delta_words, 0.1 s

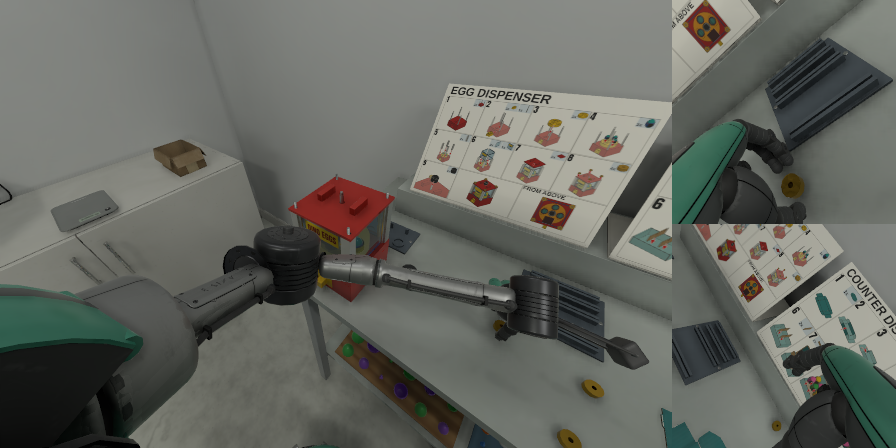R 569 222 97, -1 100 -1, 16 1 99, 96, tips 15 -12 123, 24 106 124, 6 106 126, -10 41 66, -22 39 60. L 313 485 237, 0 100 0, -63 0 -78, 39, tips 15 -20 124, 23 -74 125, 6 -74 126, -10 -40 66, -22 -39 60. Base. Head 25 34. Camera 1308, -3 65 76, 100 5 0

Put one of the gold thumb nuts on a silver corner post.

R right 0 close 1t500500500i500500500m500500500r500500499l500500500 L down 5 near 1 tipaway 0 open 1t500500500r500500500l500500500 B500500500 E499500
